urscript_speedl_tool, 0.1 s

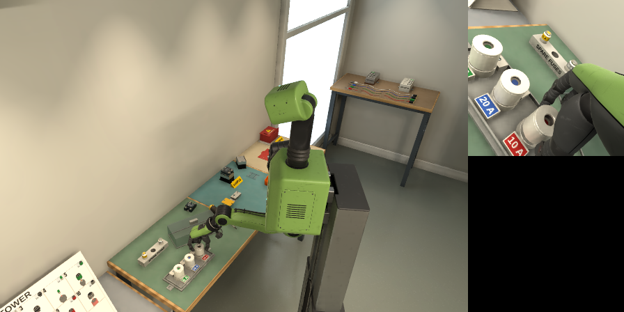R -132 1163 1087, 0 100 0, -99 0 16, 27, tips 7 18 125, 23 74 126, 7 45 69, -10 42 61. Base. Camera 1219, 1 53 85, 100 -2 0

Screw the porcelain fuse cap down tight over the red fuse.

speedl(in_tool([0.000, 0.000, 0.000, 0.00, 0.00, 0.00]), a=5)
rq_move(216)
set_thumb([0.006, 0.021, 0.001])
set_index([0.001, -0.027, 0.001])
set_middle([0.000, 0.000, 0.000])
set_ring([0.000, 0.000, 0.000])
set_base([0.000, 0.000, 0.00])
